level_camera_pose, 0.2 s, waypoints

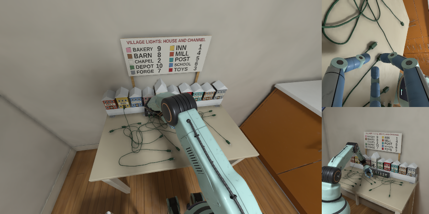R 132 642 456, 78 59 -21, 11 -46 -88, 24, tips 0 -20 146, 17 10 146, -17 10 146. Base. Camera 1503, 0 71 70, 100 0 0
R533661364578559479511454412024t500500500i500500500m500500500 B500500500

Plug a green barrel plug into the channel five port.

R534663364579558478510453412024
